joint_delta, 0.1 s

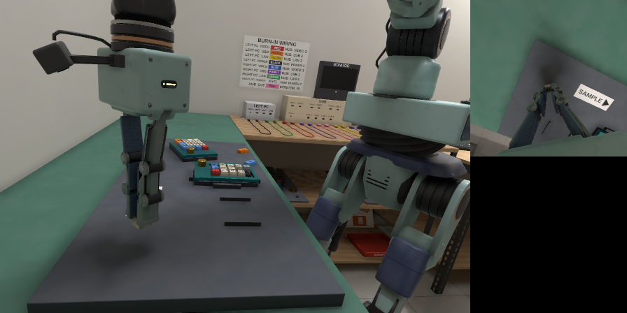R joints -16 63 -22 62 24 58 -25, 674 58 86, 1 1 -100, 30 -95 0, 13. Torso joints 409. Camera 748 374 253, -52 -80 -29, -85 52 10

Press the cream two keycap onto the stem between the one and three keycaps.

R473436453653551443653487
